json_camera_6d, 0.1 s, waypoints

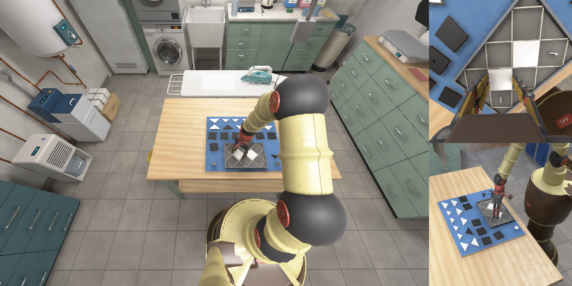R 160 67 975, -4 51 86, 71 62 -33, 57. Base. Camera 1806, 0 -51 -86
{"arm": {"position": [0.160, 0.067, 0.975], "rotation": [0.705, -0.598, 0.382, 0.709, 0.621, -0.335], "gripper": 0.057}, "base": [0.000, 0.000, 0.000]}

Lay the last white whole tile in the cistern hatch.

{"arm": {"position": [0.159, 0.068, 0.977], "rotation": [0.704, -0.613, 0.358, 0.710, 0.605, -0.360], "gripper": 0.053}, "base": [0.000, 0.000, 0.000]}
